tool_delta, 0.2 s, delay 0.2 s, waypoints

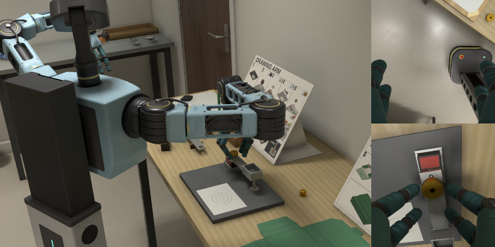R 106 740 1419, 3 99 -10, 98 -1 20, 32, tips 18 -24 131, 19 24 131, -19 23 131, -19 -23 131. L -400 540 1832, 0 100 0, 77 0 -64, 112, tips 19 66 131, 19 -66 131, -19 -66 131, -19 66 131. Base. Camera 830, -3 40 91, 100 8 0

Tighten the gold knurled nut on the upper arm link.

R507515500488502388500t500500500i500500500r500500500 L500500500500500500500 B500500500
